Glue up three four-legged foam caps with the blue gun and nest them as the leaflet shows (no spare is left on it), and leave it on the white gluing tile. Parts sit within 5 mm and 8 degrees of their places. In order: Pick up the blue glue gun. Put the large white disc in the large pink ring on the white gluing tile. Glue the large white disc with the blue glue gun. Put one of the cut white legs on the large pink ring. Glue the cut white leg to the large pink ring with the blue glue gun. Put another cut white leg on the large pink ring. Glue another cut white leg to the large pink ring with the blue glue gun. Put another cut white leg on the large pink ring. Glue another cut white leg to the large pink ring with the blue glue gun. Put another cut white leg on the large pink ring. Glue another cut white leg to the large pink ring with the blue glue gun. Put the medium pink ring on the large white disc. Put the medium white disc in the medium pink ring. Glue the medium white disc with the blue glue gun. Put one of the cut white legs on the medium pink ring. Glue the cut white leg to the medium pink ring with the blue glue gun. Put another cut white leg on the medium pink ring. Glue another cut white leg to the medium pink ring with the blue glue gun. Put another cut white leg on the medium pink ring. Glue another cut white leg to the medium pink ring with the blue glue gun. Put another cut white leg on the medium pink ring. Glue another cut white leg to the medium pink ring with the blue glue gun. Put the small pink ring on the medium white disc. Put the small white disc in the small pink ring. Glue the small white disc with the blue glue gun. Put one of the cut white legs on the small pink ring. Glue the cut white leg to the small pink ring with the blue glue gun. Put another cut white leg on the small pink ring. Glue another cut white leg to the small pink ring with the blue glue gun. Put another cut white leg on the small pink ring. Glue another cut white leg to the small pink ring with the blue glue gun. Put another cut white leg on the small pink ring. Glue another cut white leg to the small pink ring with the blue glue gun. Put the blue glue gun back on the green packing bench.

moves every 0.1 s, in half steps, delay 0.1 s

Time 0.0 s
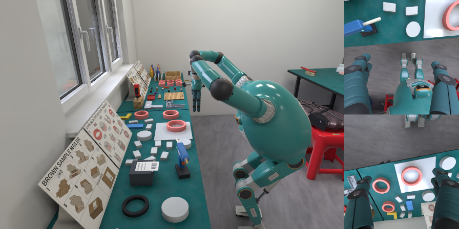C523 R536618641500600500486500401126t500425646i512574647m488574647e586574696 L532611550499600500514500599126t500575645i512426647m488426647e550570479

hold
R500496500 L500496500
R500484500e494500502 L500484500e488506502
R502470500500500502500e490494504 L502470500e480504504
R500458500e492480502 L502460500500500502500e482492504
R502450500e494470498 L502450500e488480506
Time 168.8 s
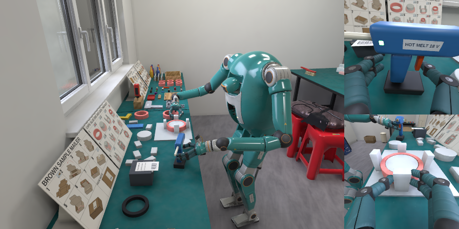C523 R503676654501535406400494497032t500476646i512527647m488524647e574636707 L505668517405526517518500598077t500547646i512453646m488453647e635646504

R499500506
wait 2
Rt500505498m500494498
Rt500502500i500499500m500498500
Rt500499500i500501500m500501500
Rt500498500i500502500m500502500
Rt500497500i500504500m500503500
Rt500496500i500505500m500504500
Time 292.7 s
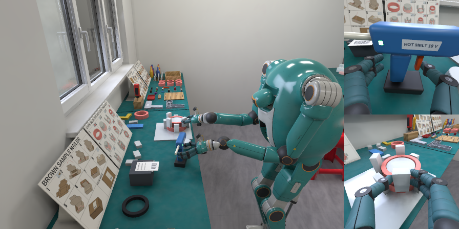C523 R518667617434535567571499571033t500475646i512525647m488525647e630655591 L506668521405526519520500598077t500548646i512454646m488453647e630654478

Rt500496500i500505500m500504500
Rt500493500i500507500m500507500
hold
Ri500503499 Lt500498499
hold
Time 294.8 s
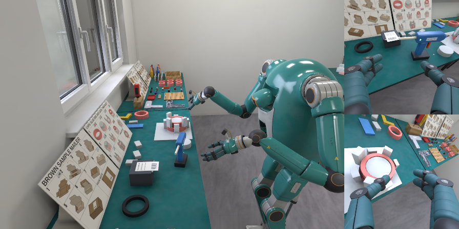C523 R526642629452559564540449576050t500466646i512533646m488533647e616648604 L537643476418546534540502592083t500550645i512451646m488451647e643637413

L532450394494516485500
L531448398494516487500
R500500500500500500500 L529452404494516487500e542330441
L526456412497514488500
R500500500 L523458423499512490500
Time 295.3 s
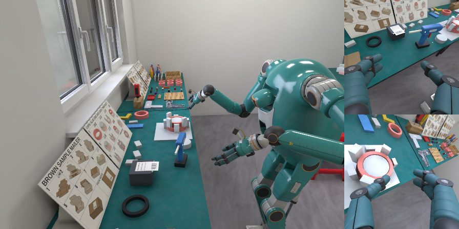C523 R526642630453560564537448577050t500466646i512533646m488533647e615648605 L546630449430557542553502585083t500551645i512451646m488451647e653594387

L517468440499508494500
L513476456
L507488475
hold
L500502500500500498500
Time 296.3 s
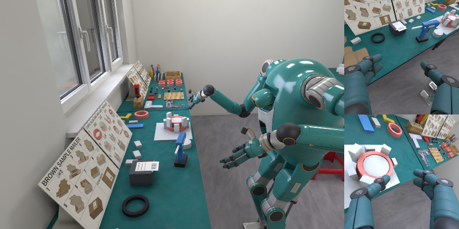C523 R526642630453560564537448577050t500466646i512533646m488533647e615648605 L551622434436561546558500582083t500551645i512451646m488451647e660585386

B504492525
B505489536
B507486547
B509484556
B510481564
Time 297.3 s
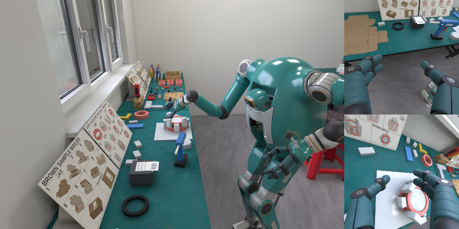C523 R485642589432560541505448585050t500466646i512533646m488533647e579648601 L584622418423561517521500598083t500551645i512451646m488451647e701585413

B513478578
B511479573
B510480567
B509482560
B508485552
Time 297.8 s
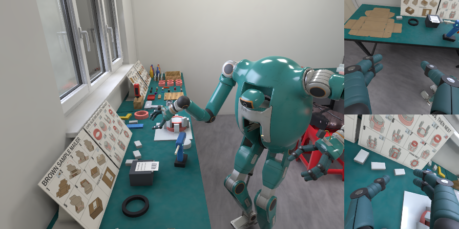C523 R468642556424561523483448584050t500466646i512533646m488533647e554648589 L607622415421561497496500600083t500551645i512451646m488451647e723585443

B507488542
B505491531
B503494521
B501497509
hold
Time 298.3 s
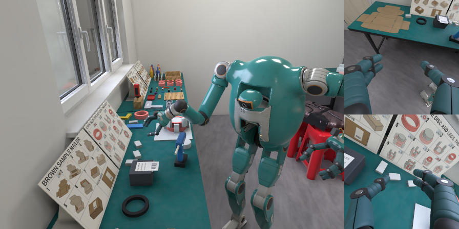C523 R462642535421561511471448580050t500466646i512533646m488533647e542648580 L620622415422561486482500598083t500551645i512451646m488451647e731585460

hold
hold
hold
R489510520
R479522542
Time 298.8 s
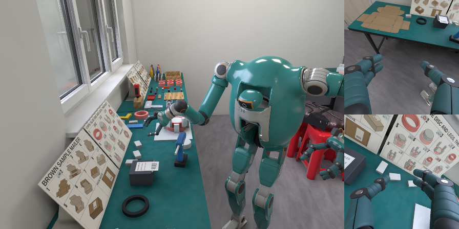C523 R462642535421560511471448580050t500466646i512533646m488533647e542648580 L620622415422561486482500598083t500551645i512451646m488451647e731585460

R465536565504498498500
R459542575508496494500
R461540569520488485500e480490559
R468534554532480477500
R472528547539474468500
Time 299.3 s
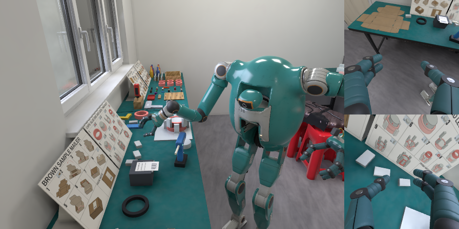C523 R453652552425565513462442572050t500466646i512533646m488533647e541648593 L620622415422561486482500598083t500551645i512451646m488451647e731585460

R473528543544468461500
R474526541547460456500
R474528541546456453500
R474528538543452450500
R477526535539452449500
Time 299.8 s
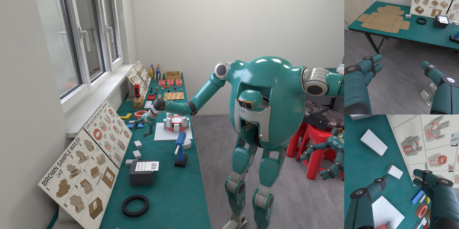C523 R446660564448583522422444526050t500466646i512533646m488533647e527638600 L620622415422561486482500598083t500551645i512451646m488451647e731585460

R479524532533452450500
R483524527528456453500
R485524521520460460500
R488522518515464466500
R490520515511470470500
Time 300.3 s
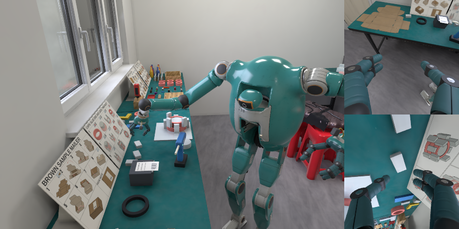C523 R442667571476592529404481479050t500466646i512533646m488533647e514626600 L620622415422561486482500598083t500551645i512451646m488451647e731585460

R491518511509476476500
R494518508505484484500
R495518506503488490500
R497512503501494493500
R499504502500498497500
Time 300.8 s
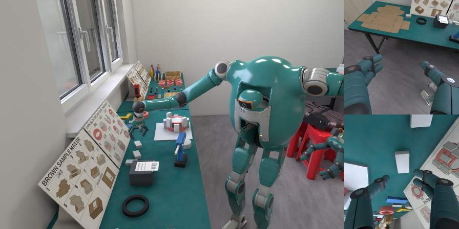C523 R441672574487594532408500462050t500466646i512533646m488533647e510621597 L620622415422561486482500598083t500551645i512451646m488451647e731585460

R500500500
hold
R501502498
R502514491
R503528484502498501500
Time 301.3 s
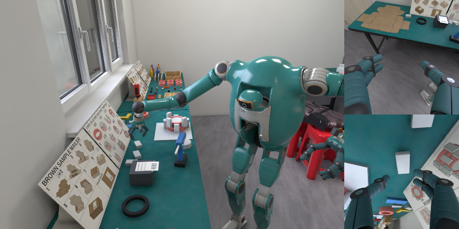C523 R441672574487594531408500462050t500466646i512533646m488533647e510621597 L620622415422561486482500598083t500551645i512451646m488451647e731585460

R504534480
R503536484500498500500
R499534492
R498534499
R497532503
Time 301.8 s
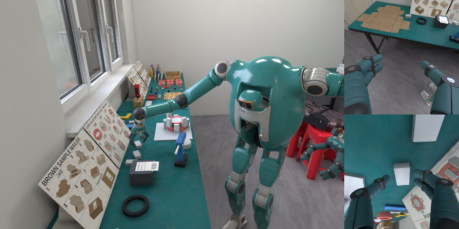C523 R441681570486594532408500460050t500466646i512533646m488533647e511623593 L620622415422561486482500598083t500551645i512451646m488451647e731585460

R499528504
R500516503
hold
hold
Rt500505500i500496501m500496500
Ri500495500m500495500
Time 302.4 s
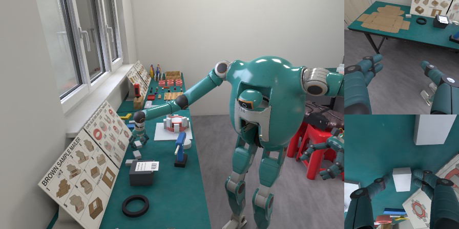C523 R441686571486594531408500460050t500466646i512533646m488533647e512624592 L620622415422561486482500598083t500551645i512451646m488451647e731585460

Rt500505500m500495500
Rt500506500i500495500m500495500
Rt500506500i500495500m500495500
Rt500506500i500495500m500495500
Rt500506500i500494500m500495500
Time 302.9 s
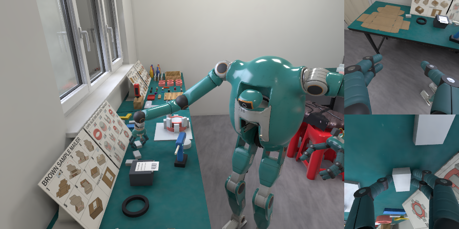C523 R441686571486594531408499460038t500474646i512531647m488526647e512624592 L620622415422561486482500598083t500551645i512451646m488451647e731585460

Rt500500499m500499500
hold
Ri500494499
hold
hold
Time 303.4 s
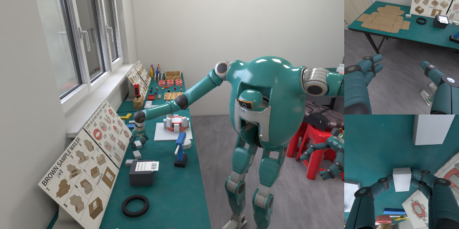C523 R441686570486594531408499460036t500475645i512530647m488526647e512624592 L620622415422561486482500598083t500551645i512451646m488451647e731585460

Rt500499500i500495500
Ri500495500
hold
Ri500494499
hold
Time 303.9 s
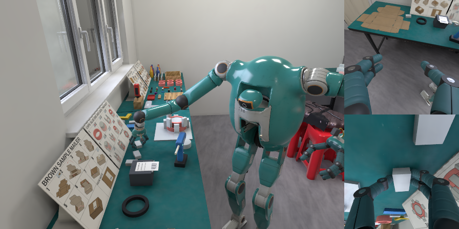C523 R441686571486594531408499460036t500474645i512527647m488526647e512624592 L620622415422561486482500598083t500551645i512451646m488451647e731585460

hold
Ri500495500
Rt500501500i500499500m500498499
Rt500505499i500496499m500495499
R502504501t500509498i500494498m500492498
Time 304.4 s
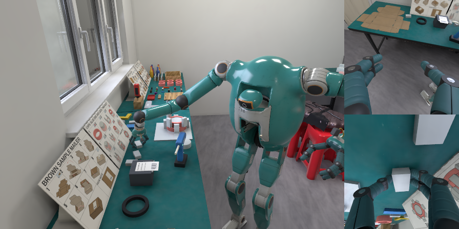C523 R441686571486594531408499460035t500473645i512525647m488525647e512624592 L620622415422561486482500598083t500551645i512451646m488451647e731585460

Ri500492498
Rt500509498i500492498m500492498
hold
Ri500492498
hold
R502498501
R502480501501498498500
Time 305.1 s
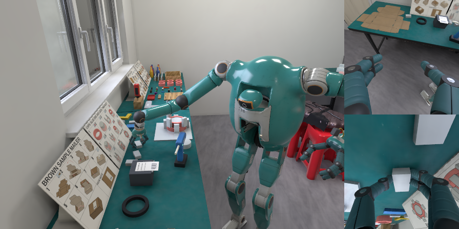C523 R441686571486594531408499460032t500475645i512524646m488524647e512624592 L620622415422561486482500598083t500551645i512451646m488451647e731585460

R504456498500498500500t500507498i500493499m500493498
R518436484491498505500t500505498i500495499m500495499
R537430468481498508500
R550434455468494507500t500506498m500494499
R558438444455490505500t500508498i500494499
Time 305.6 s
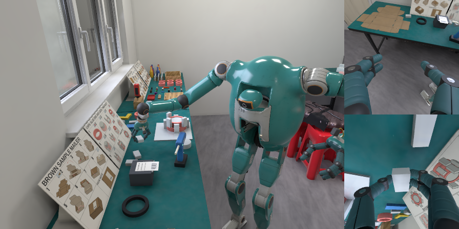C523 R446672566482596522409492459032t500474645i512524646m488523647e514625598 L620622415422561486482500598083t500551645i512451646m488451647e731585460

R567438441448486501500t500509498i500493498m500493498
R569438438444484496500e537532530
R570438433442480492500e531524523
R569440432442478486500e521512525
R569440432442476479500e509502523
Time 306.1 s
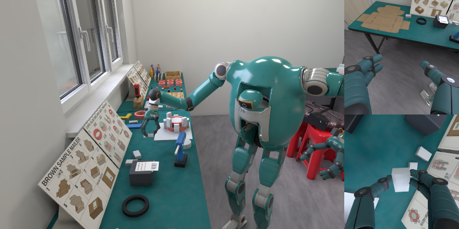C523 R464655548484594471415472455032t500475645i512523646m488523647e523633607 L620622415422561486482500598083t500551645i512451646m488451647e731585460

R569444432445474473500e506504508
R570444428447474467500e502504494
R568444426449476461500e502508476
R567446428455480458500e502514460
R565446429459482456500e499510463
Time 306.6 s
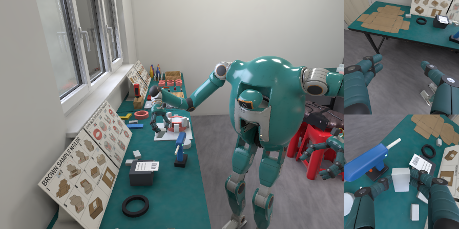C523 R481641531515574434417472451032t500475645i512523646m488523647e525635608 L620622415422561486482500598083t500551645i512451646m488451647e731585460

R560452436467486455500e501508464
R554458441473490457500
R546466450481492464500t500508498i500495499m500494499
R541470456488496470500t500506498i500496499m500496499
R533474465496498476500
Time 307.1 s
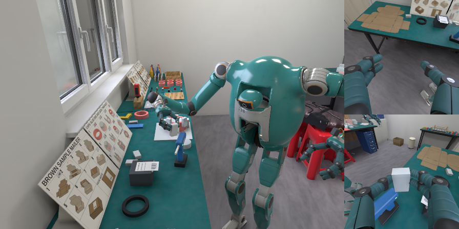C523 R497628514545541421416490447032t500475645i512523646m488523647e526638597 L620622415422561486482500598083t500551645i512451646m488451647e731585460

R526480475501500486500m500495499
R514490486502500494500
hold
hold
hold
B500500497
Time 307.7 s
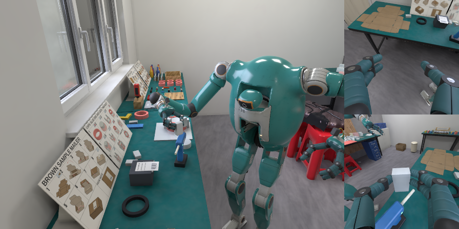C523 R503624508550535421416500447032t500474645i512524646m488523647e527639593 L620622415422561486482500598083t500551645i512451646m488451647e731585460

B498499489
B496498478
B495496467
B493495456
B492495447
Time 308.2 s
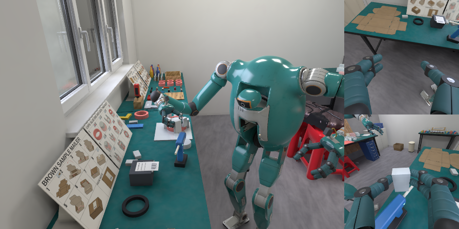C523 R502624514547535419413500450032t500474645i512524646m488523647e530639600 L614622417422561489486500599083t500551645i512451646m488451647e726585456

B490494438
B489493431
B488493426
B488493423
B487492421
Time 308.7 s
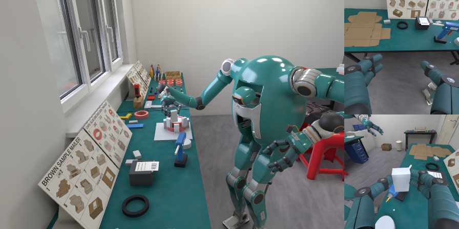C523 R498624552525534409404500473032t500474645i512524646m488523647e545639627 L583622430422561509511500599083t500551645i512451646m488451647e702585441

B487492421
B488492422
B489493427
R500500498500500498500 B489494433
B490494439
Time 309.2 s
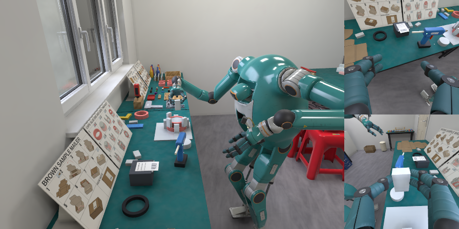C523 R506624596498534406400500502032t500474645i512524646m488523647e573639654 L552622454428561531539500592083t500551645i512451646m488451647e669585430

B492495447
B493496457
B495497468
B497497478
B499499489
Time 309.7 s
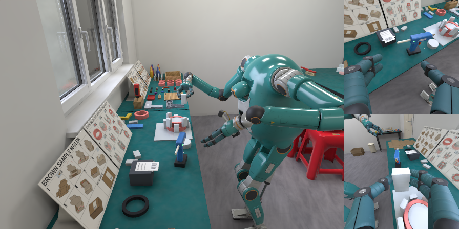C523 R518624621481535408402501521032t500474645i512524646m488523647e594639666 L537622473434561544555500583083t500551645i512451646m488451647e648585428

hold
R498500500
hold
hold
hold
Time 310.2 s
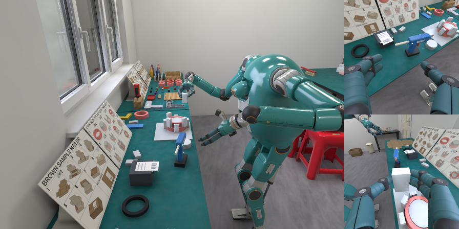C523 R519624623479535409403501522032t500474645i512524646m488523647e596639667 L535622475435561545557500582083t500551645i512451646m488451647e645585428

R500512482 L498516516500496504500
R500526460 L495534533503492506500
R500536444 L495546545503486510500
R499540436500502502500 L493550553505484514500e502584516
R499546428 L491556563508482517500e513660543
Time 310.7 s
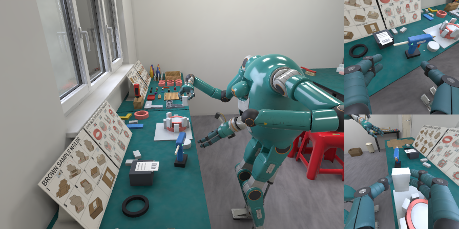C523 R519628617479535409403501522032t500474645i512524646m488523647e597641663 L534629481430558542552501585083t500551645i512451646m488451647e644586428

R500548420 L485562570508480521500e516692577
R499554410500500502500 L482570576506478521500e517690609
R496554406502502502500 L480572578506476521500e522672636
R496554404502502502500 L478574581508478521500e527646658
R496552402500502502500t500507498i500495499m500494498 L474574579508480521500e525616666
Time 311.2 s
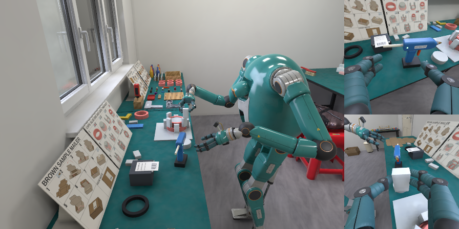C523 R518642594478535409403499523032t500474645i512524646m488523647e601648650 L530646500414541531535502594083t500551645i512451646m488451647e648632451

R496544406 L469568574506482519500e514584655
R495542414t500508498 L466564562505486514500e499556629
R493524430t500509498i500494499m500493498 L467544546505490510500e487534590
R493514448t500508498m500494499 L469530531
R497510468t500507499i500495499m500495499 L478520516500498500500
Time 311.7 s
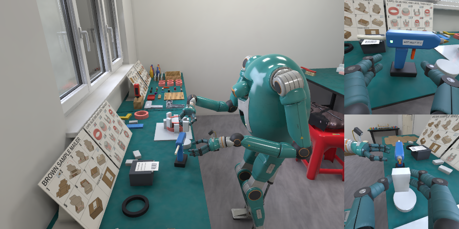C523 R517652570477534409403498524032t500475645i512524646m488523646e601651636 L521662517406526520521500598083t500551645i512451646m488451647e649652487

R497500486t500506499 L488506505
R500500496
Rt500506498
hold
R500494496 L492502503t500499500i500501500m500501500
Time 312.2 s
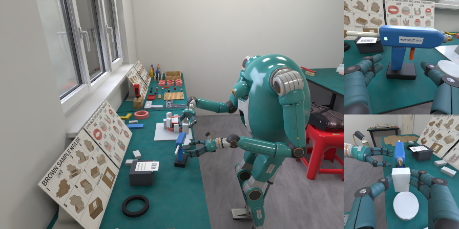C523 R516654566477535409403498524032t500475645i512524647m488523647e601651634 L518665520405526519520500598083t500551645i512451646m488451647e647654491

R499482486 L477508506
R498474476500500502500 L465510510
R495474472 L463510510m500501500
R495480474498500500500 L467508508
R496488476 L472508505
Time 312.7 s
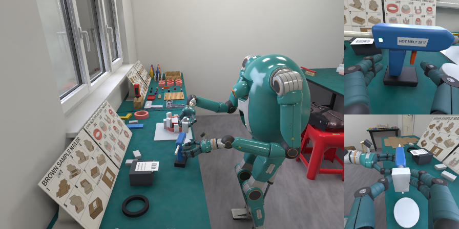C523 R516649561476535409403497524032t500474645i512524647m488523647e599651632 L511667522405526520520500598081t500550645i512452646m488451647e641655493

R496496480 L478508500
L483504496
L489502493
hold
hold
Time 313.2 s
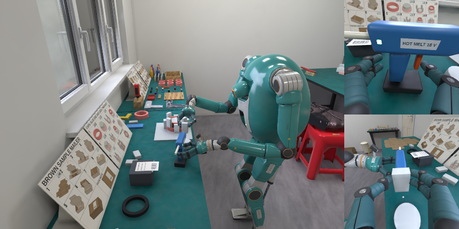C523 R515648558476534409403497524032t500474645i512524647m488523647e597650630 L506668521405526519520500598081t500550645i512452646m488451647e635655493

Lt500497500i500504500m500503500
Lt500495500i500505500m500505500
Li500505500
Li500505500m500505500
Lt500502500i500505500m500505500
Li500505500m500505500
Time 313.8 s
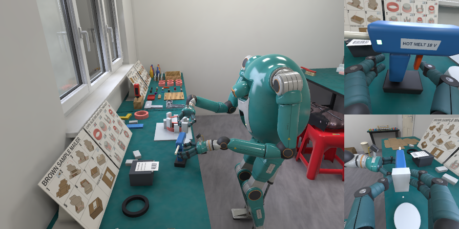C523 R515648558476534409403497524032t500474645i512524647m488523647e597650630 L506668521405526519520500598072t500546645i512457646m488457647e635655493

Li500505500m500505500
Li500505500m500505500
Li500505500m500505500
Li500505500m500505500
Li500505500m500505500
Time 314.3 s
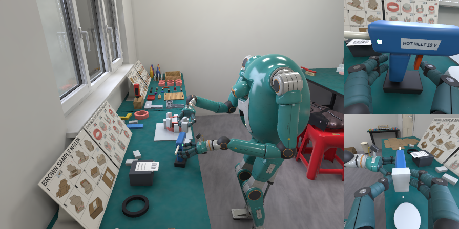C523 R515648558476534409403497524032t500474645i512524647m488523647e597650630 L506668521405526519520500598067t500548645i512464646m488464647e635655493

Li500505500m500505500
Li500505500m500505500
Li500505500m500501500
Li500501500m500500499
Lt500492500i500504499m500505499
Lt500482499i500511497m500512497
Lt500473496i500518495m500520495
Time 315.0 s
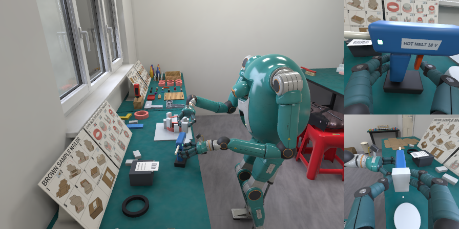C523 R515648558476534409403497524032t500474645i512524647m488523647e597650630 L506668521405526519520500598061t500547645i512470647m488467646e635655493

Lt500474495i500521494m500522494
Lt500475494i500525493m500526493
Li500524493m500526493
Lt500476494m500525493
hold
Lt500480496i500518495m500519495
Lt500492499i500507499m500508499
Lt500501500i500499500m500499500
Lt500502500i500498500m500498500
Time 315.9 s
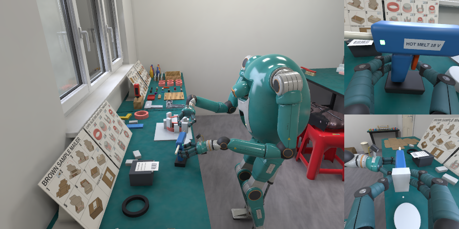C523 R515648558476534409403497524032t500474645i512524647m488523647e597650630 L506668521405526519520500598047t500537645i512475646m488473646e635655493

Lt500503500i500497500m500497500
Lt500501500i500498500m500498500
Lt500507500i500484500m500486500
Lt500510500i500479499m500481499
Lt500510500i500483499m500485499
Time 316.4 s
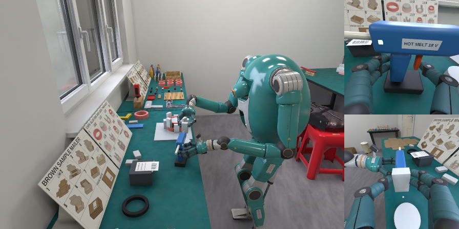C523 R515648558476534409403497524032t500474645i512524647m488523647e597650630 L507668521405526520520500598062t500546645i512468647m488466647e635655493

Lt500505500i500493500m500494500
Lt500498500i500500501
Lt500493500i500502500m500501500
R500500502
R506500521 Lm500501500
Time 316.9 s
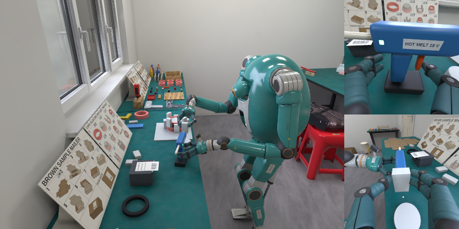C523 R515648558476534409403497524032t500474645i512524647m488523647e597650630 L506668521405526519520500598082t500551645i512453647m488452647e635655493

R513496547
R534474559
R556448558500502500500 Lt500498500
R564444574500510498500e554512537
R560450592500518498500t500508498i500494499m500494499e562512540
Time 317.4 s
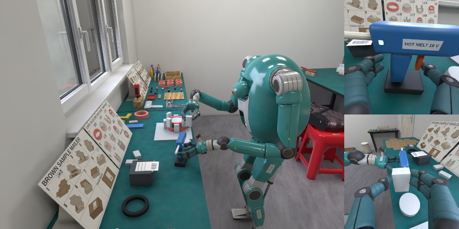C523 R524640571475534409403497526032t500474645i512524647m488523647e603652637 L506668521405526520520500598078t500548645i512454646m488453647e635655493

R547466608502522500500t500509497i500493498m500493498e563508546
R537480619502524500500e563504550
R523492622500524500500e563500546 Lt500498500
R515504623500526500500e560498540
R507516624500526500500e556496532
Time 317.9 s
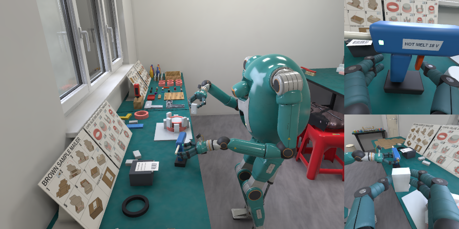C523 R533634602456535418412497547032t500475645i512523647m488523647e620654649 L506668521405526520520500598077t500548645i512454646m488453647e635655493

R499526623498524500500 Lt500497501
R488536620498524500500t500508498i500494498m500494498
R482548613500524500500t500506499i500496499m500495499
R473562603500522502500
R465572592500518502500e498500500 Lt500498500
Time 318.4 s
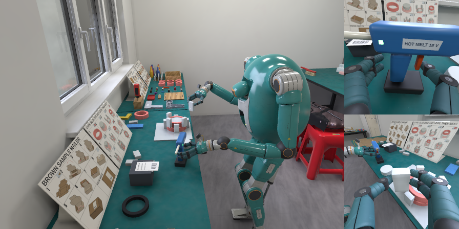C523 R531643634438535429424498565032t500474645i512524646m488523647e632652656 L507668521405526520520500598077t500547646i512454646m488453647e635655493

R459578573500512500500e480500498
R457574549500506500500t500508498i500495499
R463562530t500509497i500494498m500494498 Lt500498499
R474546517i500493498m500493498
R487524507t500508498i500494499m500494499
